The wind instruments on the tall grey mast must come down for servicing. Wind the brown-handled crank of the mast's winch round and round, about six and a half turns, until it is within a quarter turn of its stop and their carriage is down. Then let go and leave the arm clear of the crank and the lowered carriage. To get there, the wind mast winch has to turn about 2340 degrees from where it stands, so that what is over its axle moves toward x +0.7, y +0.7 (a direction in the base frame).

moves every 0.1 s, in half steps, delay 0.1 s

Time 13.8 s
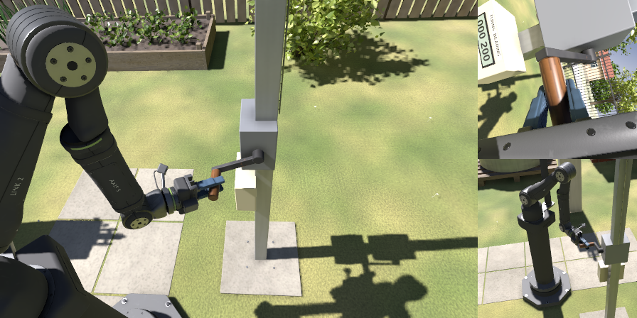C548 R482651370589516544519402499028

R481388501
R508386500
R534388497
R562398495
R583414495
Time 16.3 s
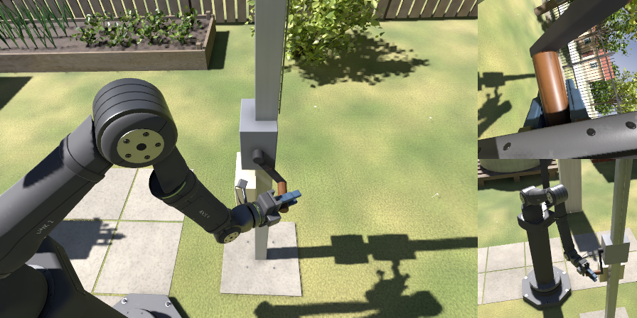C548 R535666366588516544518402499027

R383518508
R383502508
R410494508
R455496504
hold
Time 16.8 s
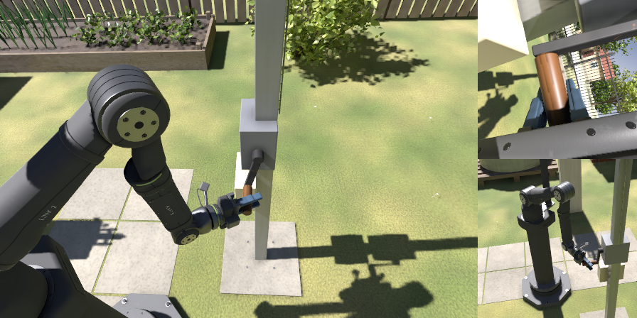C548 R507670368588516544518402499028

hold
R447488503
R404470508
R391452508
R400440509
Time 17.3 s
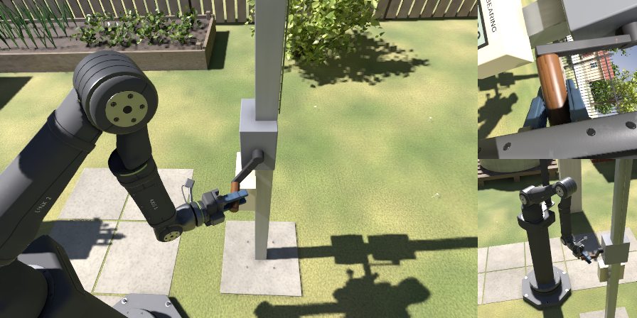C548 R497666369588516544518402499028

R409424507
R422414505
R441400504
R460392503
R485384502
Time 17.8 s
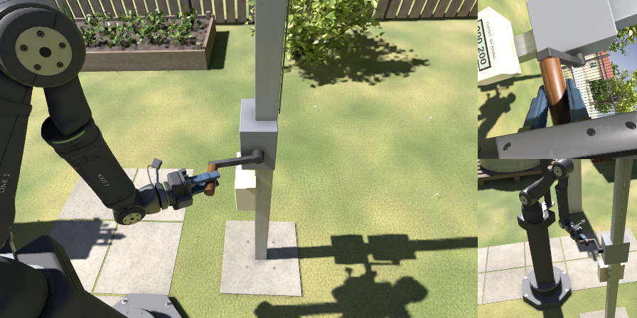C548 R478642370589516544518402499027

R511386499
R538388496
R562400495
R585416493
R600432493
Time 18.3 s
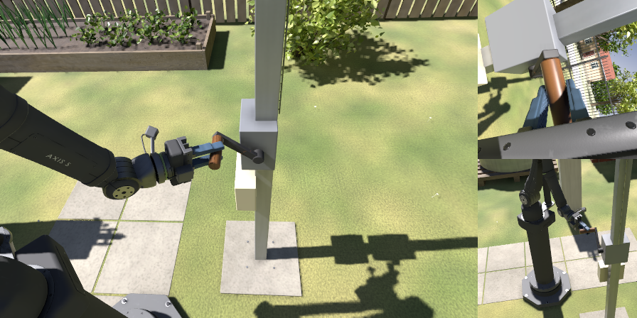C548 R486615369588517545519402499028

R610454492
R617474492
R619494491
R619512491
R613534491
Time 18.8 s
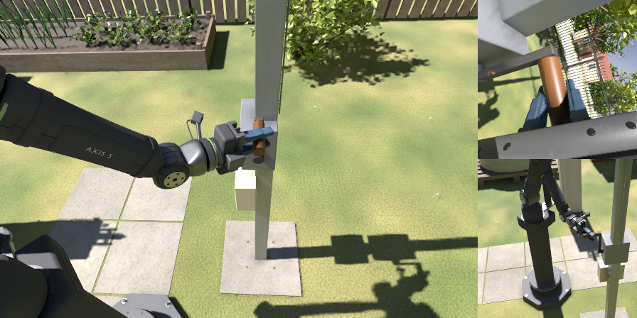C548 R515606368588515545518402499028

R609550492
R598568493
R587582494
R571596493
R556606495
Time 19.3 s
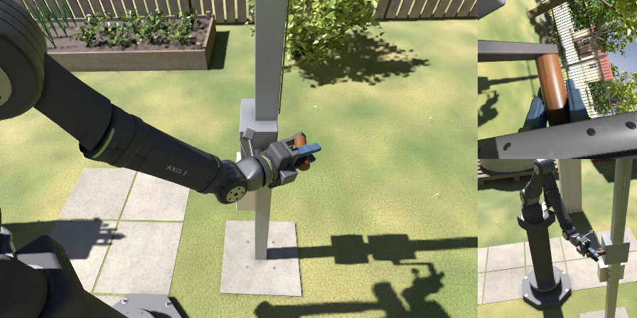C548 R542621366588515545518402499027

R534610497
R519616499
R496620501
R475612501
R449606504
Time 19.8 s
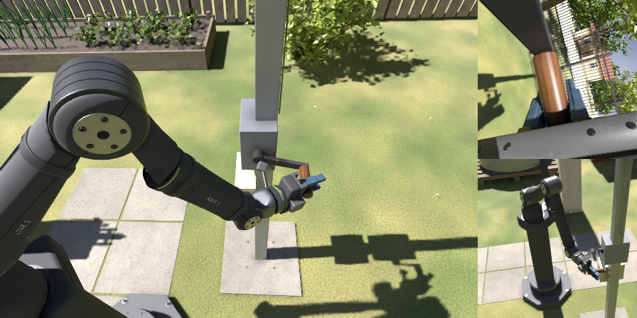C548 R548647365588516544518402499028

R428592504
R409574507
R398556508
R387538509
R383518508
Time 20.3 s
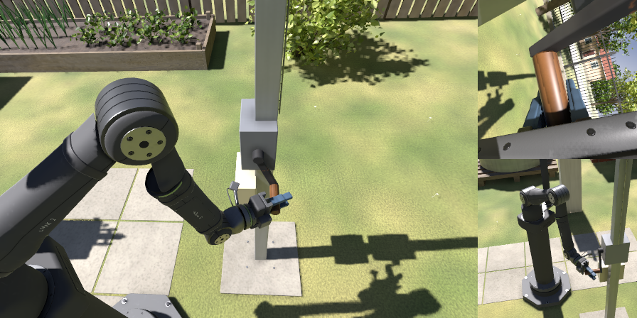C548 R526670367588516544519402499028

R381498509
R383486508
R383468508
R391458508
R398444508
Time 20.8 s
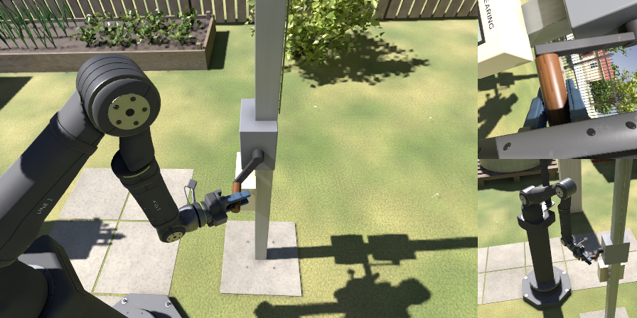C548 R499667369588516544518402499027

R402430507
R415418505
R430406503
R453394503
R477390502
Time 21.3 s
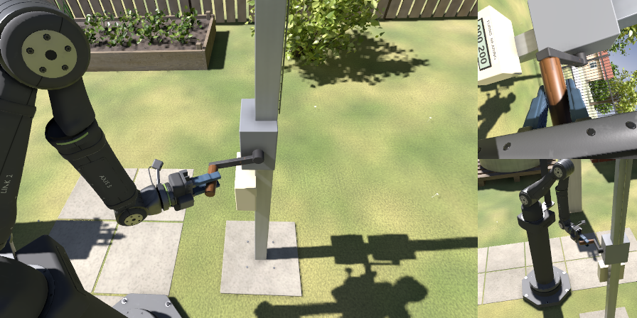C548 R479643370589516544518402499028

R502388499
R528388498
R557398496
R578408495
R596428492
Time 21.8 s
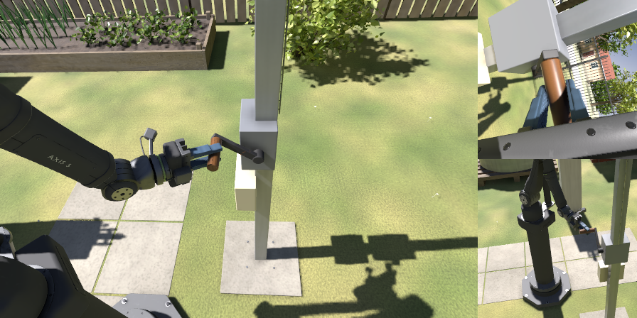C548 R483619370588517544519402499028

R606446493
R617468492
R621486491
R621508491
R615526491
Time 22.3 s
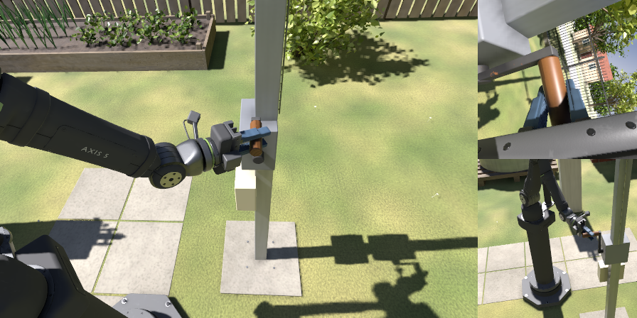C548 R511606368588515545518402499027

R609546490
R602562492
R590578492
R574590494
R557602496
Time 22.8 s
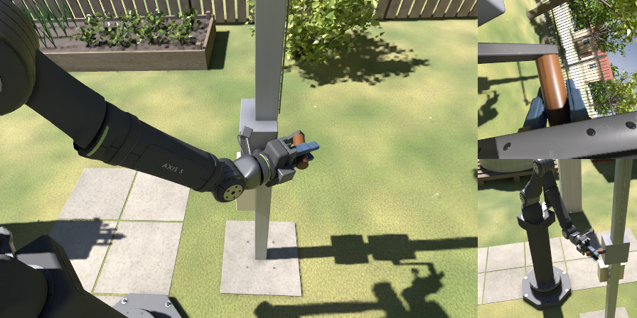C548 R541619366588515545518402499027

R540602497
R521568498
hold
hold
R500550500
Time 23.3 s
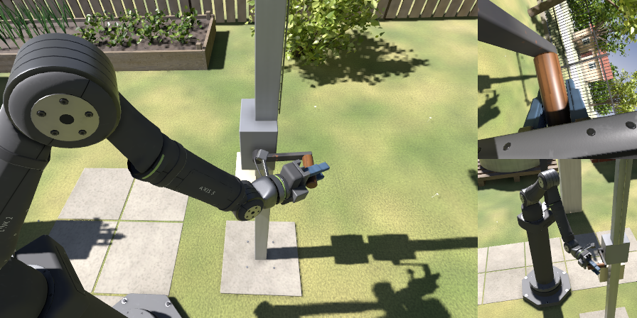C548 R548636366588515544517402499027

R496598499
R477618502
R458606502
R434596504
R415582505
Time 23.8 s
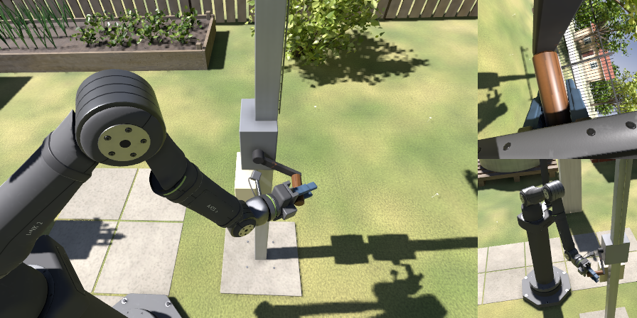C548 R542659366588516544518402499028

R400562507
R391542508
R385524509
R383506510
R383488510
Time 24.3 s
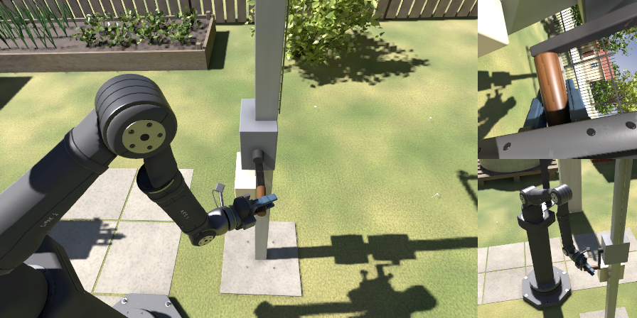C548 R518671367588516544518402499027

R383476510
R389460510
R396450508
R404434508
R413422506
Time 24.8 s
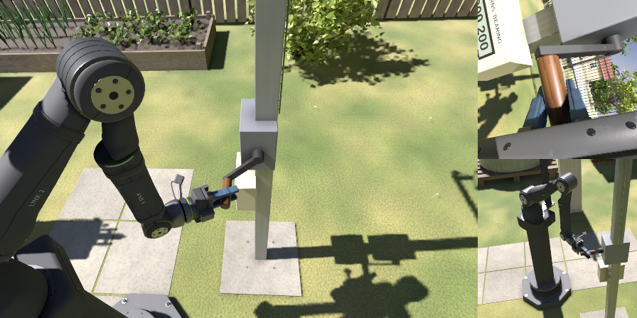C548 R488660369588515544518402499028

R430410505
R445398503
R470390502
R494384500
R521388498
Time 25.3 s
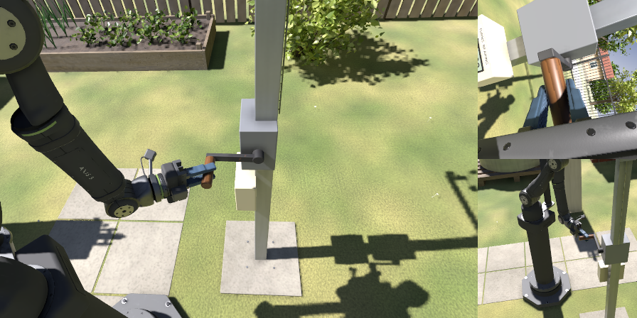C548 R477634370588517544519402499028

R547394497
R572406496
R593420495
R604442492
R615460491
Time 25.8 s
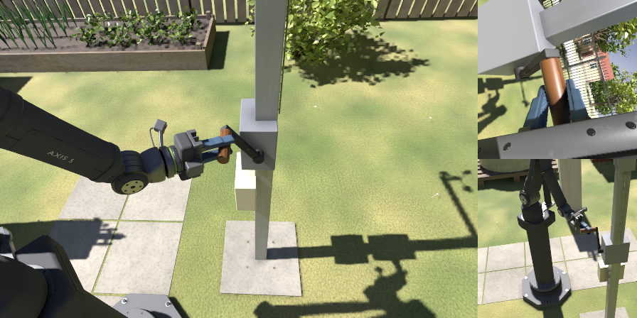C548 R493610369588516545518402499027

R619480491
R621500491
R619522491
R613538491
R604558492
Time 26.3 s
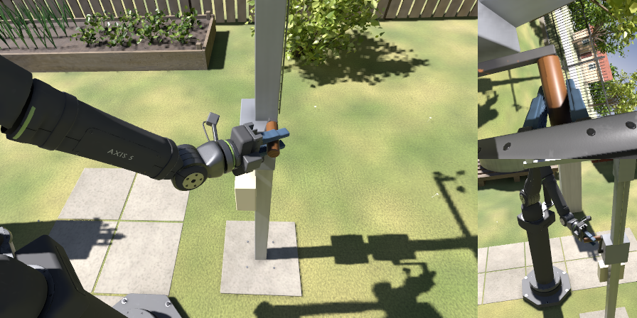C548 R524608367588515545518402499028

R593574494
R581588494
R564600495
R547610497
R528616498
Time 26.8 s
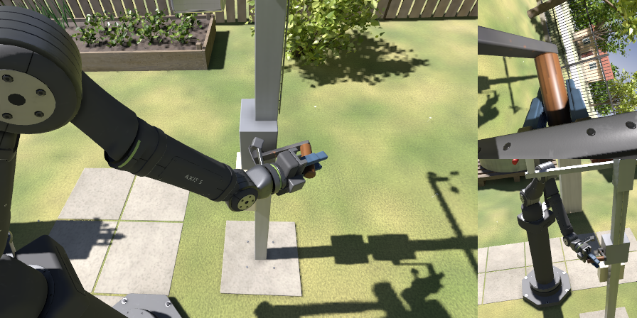C548 R546628366588516545518402499028

R506620500
R485618502
R460612503
R441604504
R419586506
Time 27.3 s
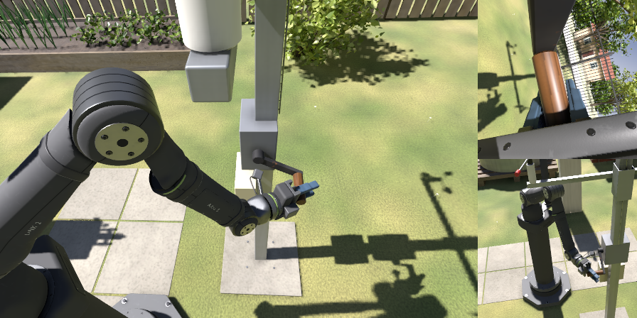C548 R545655366588516544518402499027

R405570506
R393550509
R383530508
R381510509
R381496509
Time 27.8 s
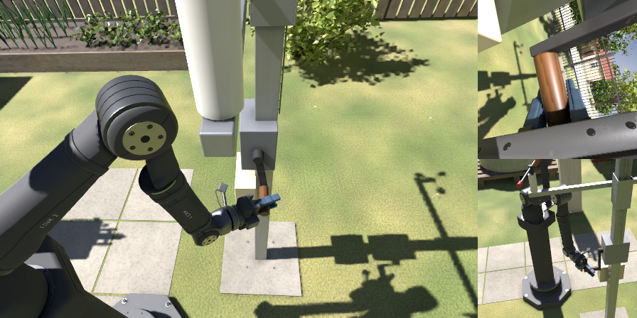C548 R517671367588516544518402499027

R385478509
R387466509
R394452507
R400442509
R410428508
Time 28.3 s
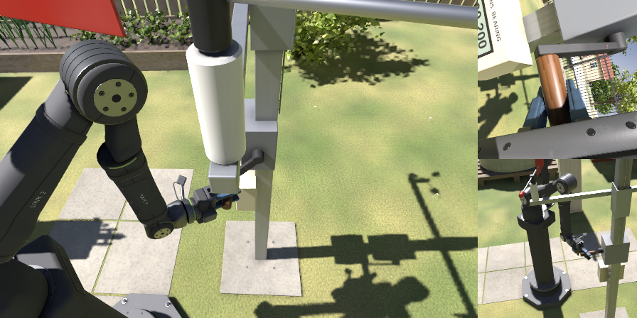C548 R490661369588516544518402499028

R422412505
R441400502
R462392502
R487390501
R511388499
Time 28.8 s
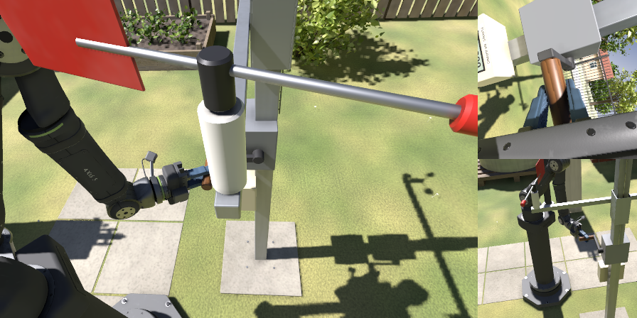C548 R477636370588516544519402499028

R540390497
R562404495
R568418495
R562450495
R538468496
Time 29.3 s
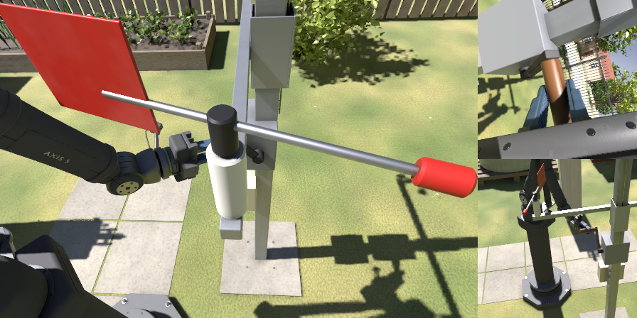C548 R489612369588516544519402499027

hold
hold
hold
R504500499499500496528
hold
hold
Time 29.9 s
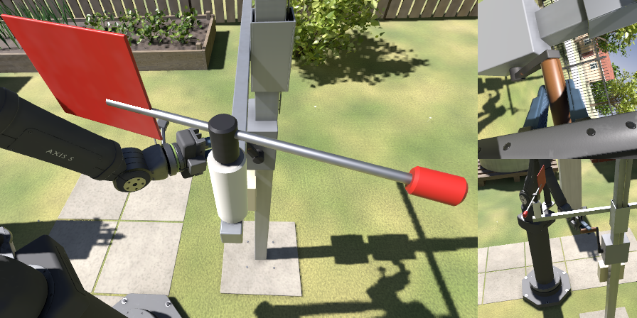C548 R492610369588517545519402499027

hold
hold
hold
R494502498
R475500487
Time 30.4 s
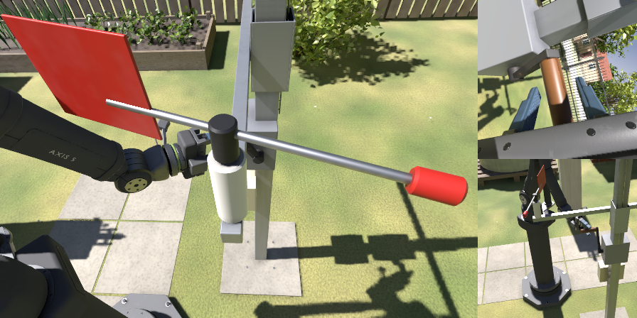C548 R493610369588515545517402499055

R453496470500500500540
R437498453500500500540
R434506441500500500540
R436514432500500500540
R442520425500500500530
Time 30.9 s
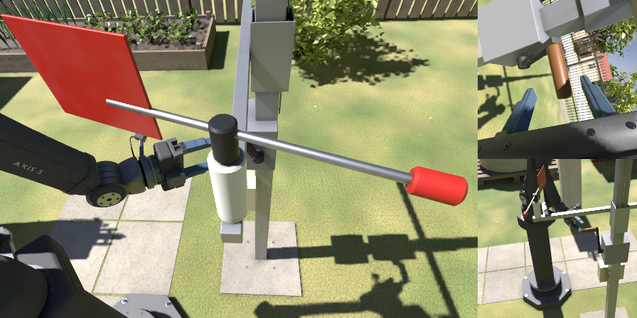C548 R480610359588515545517402499080

R451524425
R457528425
R467528432
R479522448
R489512472
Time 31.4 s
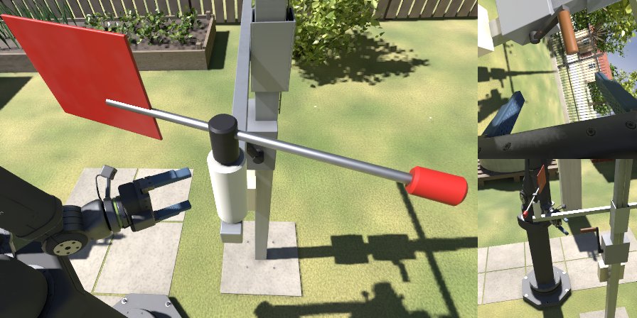C548 R468616341588515545517402499110

R496506493
hold
hold
hold
hold
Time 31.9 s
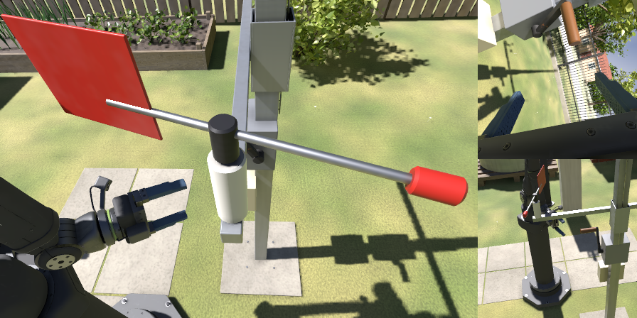C548 R466618336588515545517402499110

hold
hold
hold
hold
hold
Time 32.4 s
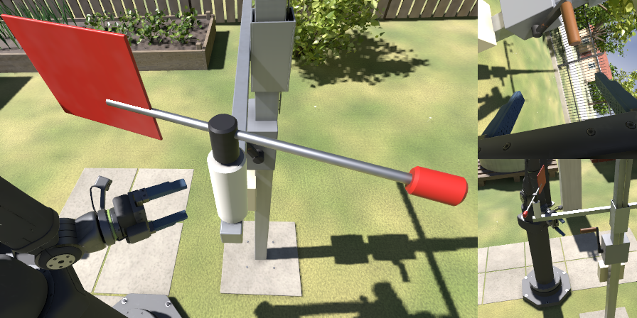C548 R466618336588515545517402499110

done
